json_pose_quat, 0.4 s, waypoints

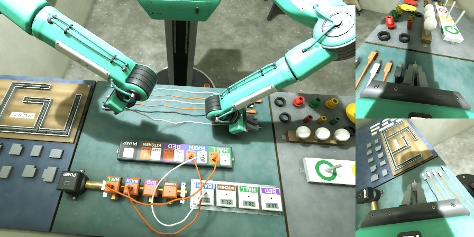R 526 -203 162, -14 -65 -75, -95 29 -8, 12. L 515 322 16, 1 81 -58, 100 -1 0, 12. Base. Camera 858 50 747, -44 -3 -90, -7 100 0
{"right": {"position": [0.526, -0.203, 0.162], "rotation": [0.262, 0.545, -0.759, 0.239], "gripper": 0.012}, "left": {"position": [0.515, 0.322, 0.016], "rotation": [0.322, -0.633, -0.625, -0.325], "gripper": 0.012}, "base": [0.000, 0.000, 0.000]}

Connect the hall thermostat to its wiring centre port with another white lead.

{"right": {"position": [0.557, -0.130, 0.273], "rotation": [0.200, 0.454, -0.857, 0.140], "gripper": 0.000}, "left": {"position": [0.549, 0.306, 0.135], "rotation": [0.266, -0.590, -0.729, -0.223], "gripper": 0.000}}
